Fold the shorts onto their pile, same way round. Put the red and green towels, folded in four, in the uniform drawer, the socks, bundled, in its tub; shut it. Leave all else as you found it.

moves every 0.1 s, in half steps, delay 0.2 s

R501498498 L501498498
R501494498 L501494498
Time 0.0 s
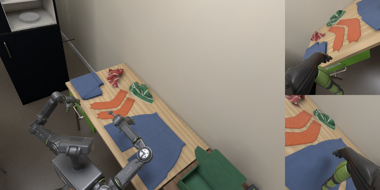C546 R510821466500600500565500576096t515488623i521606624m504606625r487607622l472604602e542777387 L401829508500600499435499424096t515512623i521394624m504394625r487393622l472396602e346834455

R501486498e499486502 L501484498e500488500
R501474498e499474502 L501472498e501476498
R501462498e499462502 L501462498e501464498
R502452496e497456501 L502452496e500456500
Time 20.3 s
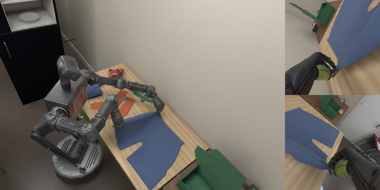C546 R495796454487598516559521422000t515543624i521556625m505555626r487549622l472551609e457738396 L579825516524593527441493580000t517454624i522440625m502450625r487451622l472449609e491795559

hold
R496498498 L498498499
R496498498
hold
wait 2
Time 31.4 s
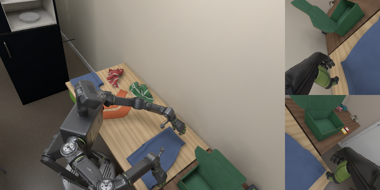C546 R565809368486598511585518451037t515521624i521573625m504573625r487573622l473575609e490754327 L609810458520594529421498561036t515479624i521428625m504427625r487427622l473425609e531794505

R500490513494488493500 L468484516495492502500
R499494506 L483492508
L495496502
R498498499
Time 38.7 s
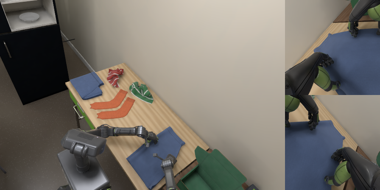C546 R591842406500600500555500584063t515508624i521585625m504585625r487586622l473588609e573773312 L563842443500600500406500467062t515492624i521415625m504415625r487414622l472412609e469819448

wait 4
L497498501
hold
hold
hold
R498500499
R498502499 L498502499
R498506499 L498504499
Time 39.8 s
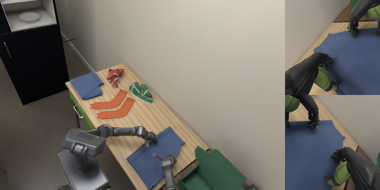C546 R591843406500600500555500584063t515508624i521585625m504585625r487586622l473588609e573773312 L563843443500600500406500467062t515492624i521415625m504415625r487414622l472412609e468819448

R497506501 L498506499
R497506501 L497506501
R496506498 L497506501
R496506498 L497506501
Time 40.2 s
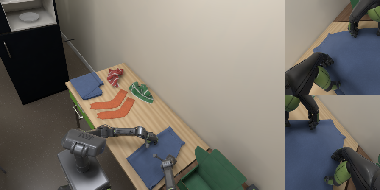C546 R591844406500600500555500584063t515508624i521585625m504585625r487586622l473588609e573774312 L563844443500600500406500467062t515492624i521415625m504415625r487414622l472412609e468819448

R496508498 L498506499
L498506499
L500506500
R496508498499500502500 L499506502
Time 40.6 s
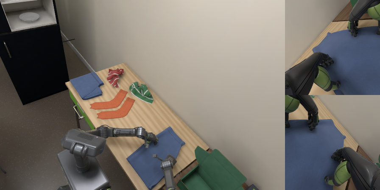C546 R591845406501600500555499584063t515508624i521585625m504585625r487586622l473588609e573775312 L563845443500600500406500467062t515492624i521415625m504415625r487414622l472412609e468820448

L497506501
Rt500501500 Lt500500501
Rt500501501m500501501
hold
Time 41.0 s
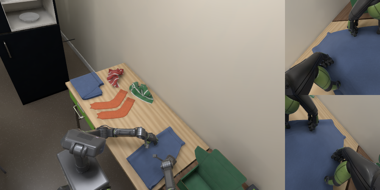C546 R591845406500600501555499584063t515508624i521585625m504585625r487586622l473588609e573775312 L563846443500600500406501467062t515492624i521415625m504415625r487414622l472412609e468820447

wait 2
Rt500503500i500495500m500495500r500495500l500494500 Lt500497500i500505500m500505501r500505500l500506500
Rt500502499 Lm500505500
Ri500495500r500495500 Li500505500m500505500r500505500l500505500
Rt501504500i500495500m500495500r500495500l500495500 Li500505500m500505500r500505500l500505500
Rt501506500i500495500m500495500r500495500l500495500 Lt500497500i500505500m500505500r500505500l500506500
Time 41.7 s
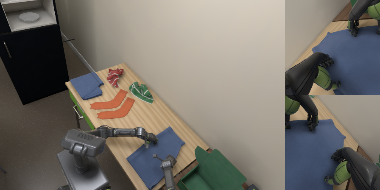C546 R591845406500600501555499584060t514508625i521583625m504583625r487583622l473583609e573775312 L563846443500600500406500467059t515492625i521418625m504418625r487418622l472417609e468820447

Ri500495500m500495500r500495500l500495500 Lt500501500i500505500m500505500r500505500
R497510496i500495500m500495500r500495500l500495500 Li500505500m500505500r500505500l500505500
Rt500506500i500495500m500495500r500495500l500495500 Li500505500m500505500r500506500l500505500
Rt500506500i500495500m500495500r500495500l500495500 L496508500i500505500m500505500r500506500l500505500
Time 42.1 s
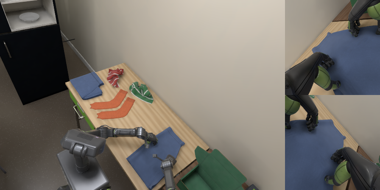C546 R591845406500600501555499584055t515509624i521579625m504579625r487577622l472578609e573775312 L563846443500600500406500467055t515492625i521421626m504422625r487423622l472423609e468820447

Ri500495500m500495500r500495500l500495500 Li500506500m500505500r500506500l500505500
Rt500506500i500495500m500495500r500495500l500495500 Li500506500m500505500r500506500l500505500
R497508496t501506500i500494500m500495500r500495500l500495500 Li500506500m500505500r500506500l500505500
Rt501506500i500494500m500495500r500495500l500495500 Li500507500m500505500r500506500l500505500
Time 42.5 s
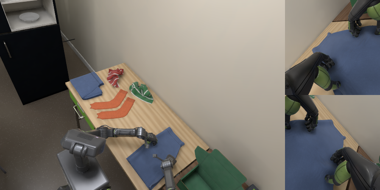C546 R591845406500600501555499584049t514512624i521576626m504575625r487571622l472572609e573775312 L563846443501600500406501467051t515493625i521425626m504427625r487430622l472429609e468820447

R498510495t501501500i500494500m500495500r500495500l500495500 Li500507500m500505500r500506500l500505500
Ri500493499m500495500r500495500l500495500 Li499508500m500506500r500506500l500505500
Ri499493499m500495500r500495500l500495500 L495508502499498502500i499509499m500506500r500506500l500505500
Ri499493499m500495500r500494500l500495500 Li499510499m500506500r500506499l500505500
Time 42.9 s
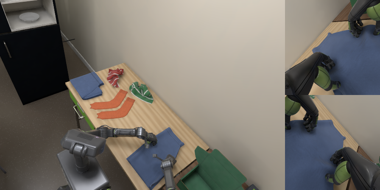C546 R591845407500600501554499584042t515514624i522572626m504570625r487565622l472565609e573775312 L563846443501600500406501467047t515493625i522429626m504432626r487437622l472435609e468820447

R498508495m500495500r500494500l500495500 L493508501i500506499m500506500r500506499l501505500
Ri500495500m500495500r500494500l500495500 Lm500506500r500506500l501505500
R498510495i500495500m500495500r500494500l500495500 Li500502499m500506499r500505500l500505500
Ri500495500m500495500r500494500l501495500 Lm500507499r500505500l500505500
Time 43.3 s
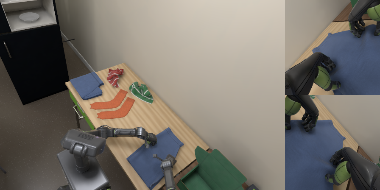C546 R591845407500600501554499584037t515514624i521566625m504565625r487558622l472559609e573775312 L564846443501600500406501466042t514494625i521435626m504438626r487444622l472442609e468820447

Ri500494500m500494500r500494500l501495500 Lm500507499r500506499l500505500
R497510492497502501500i500494500m500494500r500494499l500495500 Ll500505500
Ri500493499m500494499l500496500 Lt501491500i500501500m500501500r500497500l500501500
Ri499492499m500494499 L495510502t501476497i499509497m500504497l500496500
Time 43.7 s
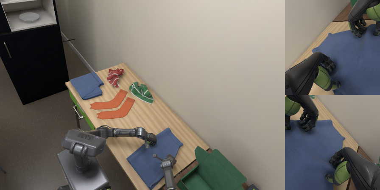C546 R591845407500600501554499584033t515513624i521563626m504560626r487552622l472553609e573775312 L563846443501600500406501467038t515493625i521437626m504443626r487450622l472448609e468820447

R499510493m500494499 L495508502t503461492i499517495m500509496r500496500l500496500
Ri499498499m500495500 Lt504455485i498523491m500514494r500501500l500499500
Rm500495500 Lt503466487i499518493m500512496r500503500l500503500
Rm500495500 Lt502473488i500517493m501512496r500505500l500505500
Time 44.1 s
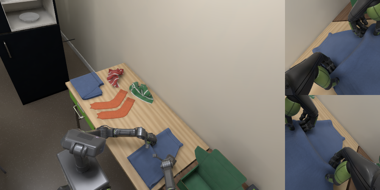C546 R591845407500600501555499584027t515514624i521558626m504554625r487548621l472549609e573775312 L563846443500600500406500466014t515476623i521445623m504447624r487448621l472447609e468820447

Rt500508500i500499500m500498500r500501500l500502500 L494508504t502473489i502519493m502512496
Rt501523497i500492498m501496498 Lt502471487i500520492m503512495
Rt503537490i499485494m501492495l500501500 Lt502469487i499521492
R498510495t504544484i498479491m501488494r500499500l500499500 Lt502468486i498522491m501512494
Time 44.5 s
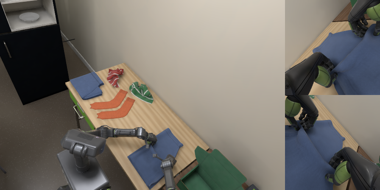C546 R591845407500600501555499584024t515515624i521557625m504551626r487547621l472549609e573775312 L564846443501600500406501466002t517467622i520448624m503452624r487452622l472451609e468820447

Ri498481492m501487494l500498500 Lt502467485i498523490
Ri498481492 Lt502466484
Rt503534484i497481491m501486493 L493508501t502465484i497522489
Rt503536484i496479491 Lt502464483i497522488
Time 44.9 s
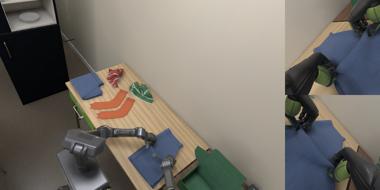C546 R591845407500600501555499584004t517532623i522551624m504550625r487548622l472550609e573775312 L564846443501600500406501466001t518468623i521451625m504453625r487453621l472451609e468820447

hold
R499512493i498479490 Li497523488
Rt503537483i497478489m501486493
R498510495
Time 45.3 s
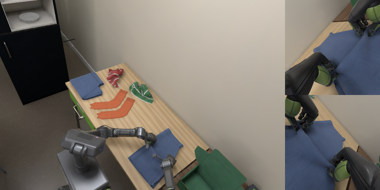C546 R591844407500600501555499584003t517531623i521549625m505550626r487548621l472549609e573775312 L563846443501600500406501466001t519468623i521451625m505453626r487453621l472451609e468820447

Rt503538482
hold
hold
L495508502
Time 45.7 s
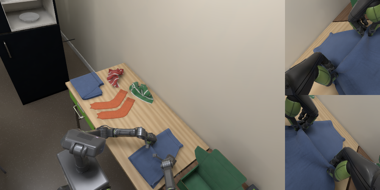C546 R591844407500600501555499584003t517531624i521549625m502549626r487547621l472549609e573775312 L563846443501600500406501466001t519468623i521451625m505453626r487453621l472451609e468820447

hold
hold
R499510493
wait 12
R501500494 L495498502
R499488493 L495486502
R500470496 L495470502
R499454497i497478488 L495456502
R497448496 L495448502
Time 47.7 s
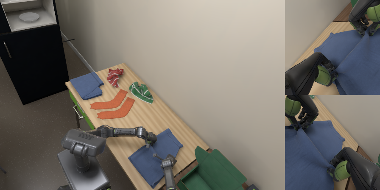C546 R591843406499600500555500584003t517531624i521549625m502549626r487547621l472549609e573774312 L563844443500600500406500466001t518467623i521450625m505453626r487453621l472451609e468820447

R497448496 L495448502
R498448499 L496450500
R500450500 L497448501
R501450498 L497448501
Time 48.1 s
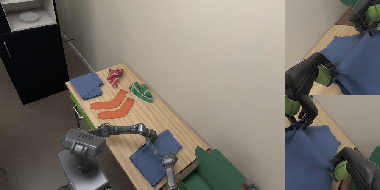C546 R591832406500600500555500584003t517531624i521549625m502549627r487547621l472549609e573769310 L563833443500600500406500466001t519467623i521450625m505453626r487453621l472451609e471816449

R499450497498502499500 L495450502
R498458499 L495460502
R498470499 L496472500
R499484497 L497484501
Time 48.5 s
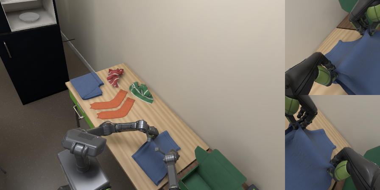C546 R591822406500600500556500583003t517531624i521549625m502549627r487547621l472549609e573765310 L563823443500600500406500466001t519467623i521450625m505453626r487453621l472451609e474812450

hold
hold
hold
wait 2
R500484500 L497486501502502501500
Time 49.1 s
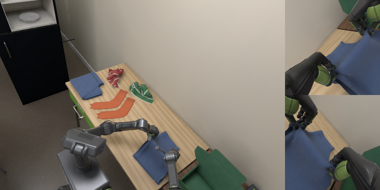C546 R591820406500600500556500583003t517531624i521549625m502549627r487547621l472549609e573763309 L563820443500600500406500466001t519467623i521450625m505453626r487453621l472451609e475810451

R500470500 L497472501
R500456500501500498500 L498456499501500498500
R499446502502500496500 L500446500502500496500
R499440502502500496500 L500442500e513458515
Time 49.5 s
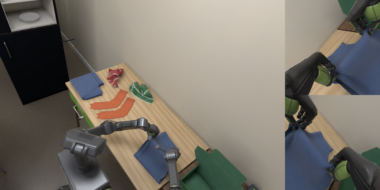C546 R591816406500600500556500583003t517531624i521549625m502549627r487547621l472549609e573762310 L563817443500600501406500467001t519467623i521450625m505453626r487453621l472451609e476808451

R498440504502498496500 L500440500503500499500e511446523
R500440504504498497500 L501440503504500497500
R502440505 L504442502
R505440504502500496500 L504440502502500496500
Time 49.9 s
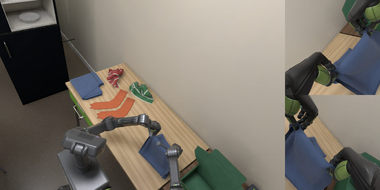C546 R591804407503600501555497584003t517531624i521549625m502549627r487547621l472549609e572757309 L563804444502600503406502467001t519467623i521451625m505453626r487453621l472451609e479800454

R504440506503500495500e495472506 L504442502503502495500e509458509
R506442507504500495500e494474508 L505444504503502495500e504450515
R508442511505500494500 L506442510505500494500e506454510
R512446512505500494500 L512444512505500494500e511462501
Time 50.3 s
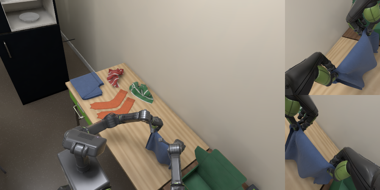C546 R593791408505600504555494584003t517531624i521549625m502550627r487547621l472549609e571752310 L565792444505600504406506468001t519467623i521450625m505453626r487453621l472451609e482791455

R516446514505500494500 L516446512505500494500e512462497
R517448515505500494500t504538482 L520450514505500494500e509458500
R519450516503500493500 L521450516505500494500e503454504
R522452519503502493500 L522450519504500491500e507458499
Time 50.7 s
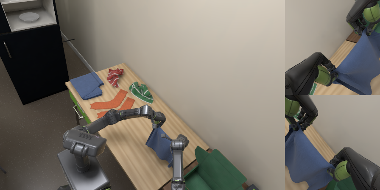C546 R597780411510599508554488583003t517531624i521549625m502550627r487547621l472549609e570747312 L569781447509599508406511468001t519467623i521450625m505453626r487453621l472451609e484782456

R523452522506502492500 L522452519503500493500e507464494
R526454521505500494500 L524456520505500494500e514464489
R526456519505500494500 L526456521505500494500
R519466516504500495500 L521466516505500494500
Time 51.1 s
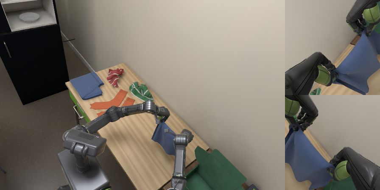C546 R603770416515598511554483582003t517532624i522550625m502550627r487547621l472549609e569744316 L575771452514598511407517468001t519467623i521450625m505453626r487453621l472451609e485772456

R512476512503500495500 L512474512
R506484507502500496500 L504486506
hold
L496496498501500498500
